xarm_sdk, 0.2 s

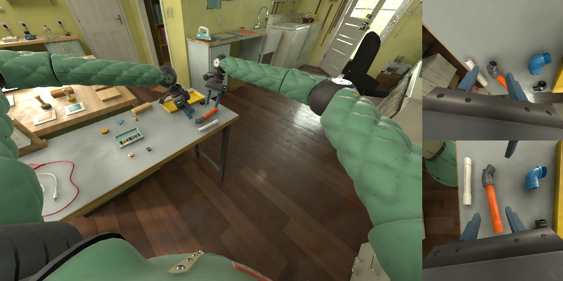R 853 162 77, -35 17 -92, 44 90 0, 55. L 741 256 76, 12 -37 -92, 95 32 0, 60. Camera 144 21 508, 69 14 -71, 20 -98 0
right.set_servo_cartesian([853.3, 161.9, 76.5, 179.9, -23.2, 153.8])
right.set_gripper_position(425)
left.set_servo_cartesian([741.0, 256.2, 75.7, -179.8, 23.0, 108.7])
left.set_gripper_position(460)

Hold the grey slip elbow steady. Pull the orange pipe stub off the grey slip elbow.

right.set_servo_cartesian([842.4, 165.7, 51.2, 179.9, -23.2, 153.9])
left.set_servo_cartesian([743.9, 244.7, 51.0, -179.8, 22.9, 108.7])
